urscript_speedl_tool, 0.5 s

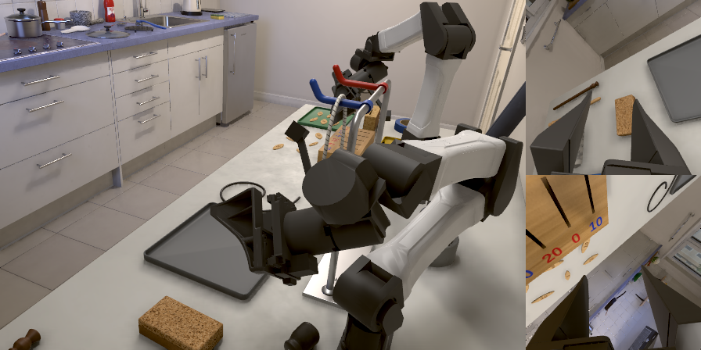R 223 387 1187, -80 55 -24, -18 -60 -78, 75. L -27 312 508, -86 44 26, 50 65 57, 58. Camera 506, 2 44 90, 100 -5 0

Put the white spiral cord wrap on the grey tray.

speedl(in_tool([0.000, 0.000, 0.000, 0.00, 0.00, 0.00]), a=5) # right
rq_move(0) # right
speedl(in_tool([0.114, -0.067, -0.035, -0.23, 0.48, 1.54]), a=5) # left
rq_move(92) # left
